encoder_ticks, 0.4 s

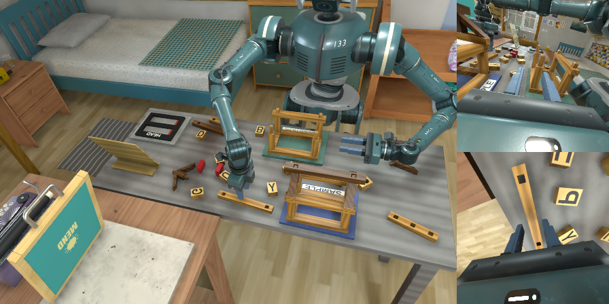R joints 88 18 -101 54 -85 80 -52, 600 -150 70, -1 0 -100, -100 4 1, 38. L joints -3 54 -17 112 -40 59 -93, 342 141 132, 6 -100 0, -100 -6 0, 37. Torso joints 434. Base. Camera 1253 183 1001, -62 -35 -70, -38 92 -12
3044,2254,902,2663,1084,2955,1458,38,2011,2661,1850,3326,1597,2715,986,37,434,0,0,2048

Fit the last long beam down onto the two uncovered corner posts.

3031,2244,900,2643,1079,2942,1449,38,2011,2661,1850,3325,1597,2716,986,37,434,0,0,2048
